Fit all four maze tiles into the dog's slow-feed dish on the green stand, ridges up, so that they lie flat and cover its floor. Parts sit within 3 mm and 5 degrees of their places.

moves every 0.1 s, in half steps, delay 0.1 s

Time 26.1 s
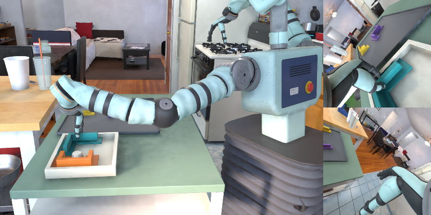C520 R563540578500600500444500583081t513490603i518589604m503590605e633496608 L431607474496600495511495401012t514474605i519450606m504450605e503578450

Lt500501500i500498500m500498500
Lt500502500i500497500m500497500
Lt500504500i500496500m500496500
Lt500504499
Lt500501500i500497500
hold
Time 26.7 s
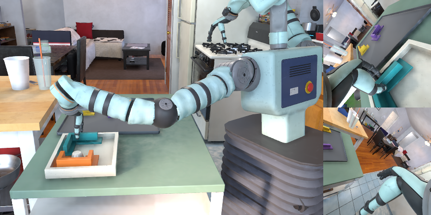C520 R563540578500600500444500583081t513490603i518589604m503590605e633496608 L431608474496600495511495401019t514478605i519446605m504446605e503578450

L504498500t499501500i500497500m500497500
L504486500i499497500
L504472501
L504456506500496500500t500504500i499496500m499495500
L505446515502488501500i500496500
L511458534502474501500t500503500e509500488
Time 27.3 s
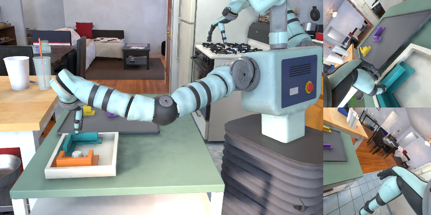C520 R563540578500600500444500583081t513490603i518589604m503590605e633496608 L431600475497600495514496401026t513480605i518442605m504441605e503573448

L518478556500460500500m500499500
L522492577501444503500
L526498591503432503500
L527500598504426501500
L527500600504426501500e494476500
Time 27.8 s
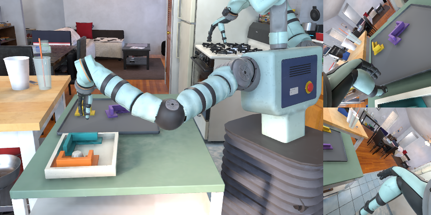C520 R563540578500600500444500583081t513490603i518589604m503590605e633496608 L436595495498600494560496420030t513482605i518439605m503439605e508575443

L527500600506426502500e477458515
L529500600506426502500e462432533
L528502602506428502500e453398551
L529502600506430502500e453354579
L521498574504442501500e473328595
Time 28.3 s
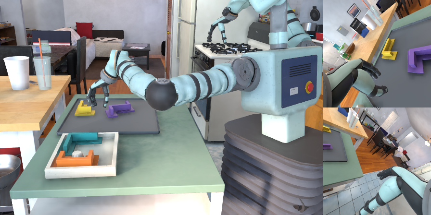C520 R563540578500600500444500583081t513490603i518589604m503590605e633496608 L443596523500600496597499478030t513482605i518439605m503439605e497551455

L512494547504456501500e507314612
L511494540504462501500
L513498545504466501500
L513502550504466501500
L513508545502466501500e506482588
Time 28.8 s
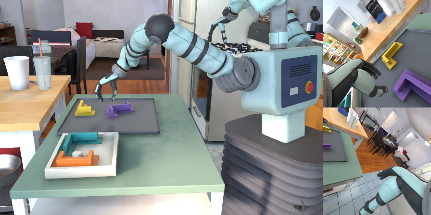C520 R563539578500600500444500583081t513490603i518589604m503590605e633496608 L446596538500600499598500519030t513482605i518439605m503439605e501516487

L511514532503478499500e496504550
L508514514503490499500e494510521
L504508501e496506509
Le497504501
hold
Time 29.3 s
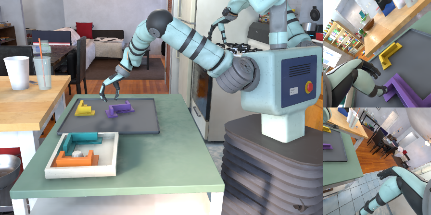C520 R563539578500600500444500583081t513490603i518589604m503590605e633496608 L448598544500600500594500533030t513482605i518439605m503439605e500518494

hold
hold
L503510499t500497500i500502500m500501500
L503522499t500492498i500505499m500502499e493512506
L503534499t500496500i500504500m500505500e488522504
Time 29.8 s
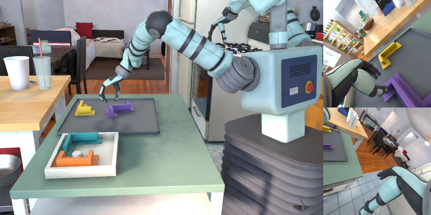C520 R563540578500600500444500583081t513490603i518589604m503590605e633496608 L448601544500600500595500533027t513480604i518441605m503440605e499519494

L503540499t500496500i500502500m500502500e485526505
L503534499t500501500i500501500e490518509
L503526499t500501500m500501500e496510511
L504514500t500496499i500504499m500502499
Lt500499500i500501500m500502500
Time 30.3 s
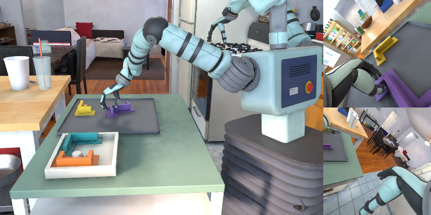C520 R563540578500600500444500583081t513490603i518589604m503590605e633496608 L448609544500600500595500533021t513477604i518444605m503443605e497523496

Lt500499500m500501500
Lt500496499i500502500m500502500
Lt500497500i500503500m500504500
Li500504500m500504500
Lt500499501i500503500m500504500
Lt500498500i500504500m500505500
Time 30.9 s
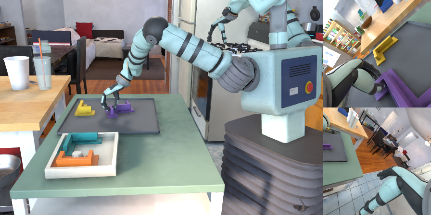C520 R563540578500600500444500583081t513490603i518589604m503590605e633496608 L448609544500600500595500533012t513473604i518448605m503448605e497523496

Lt500497500i500501500
Lt500499500m501500500
Lt500495498i500502499m500500499
Lt501490497i500505498m500502498
Lt501488496i499507497m500504498
Lt501490497i499507498
L503496499
L503488499t501490497
L503472499
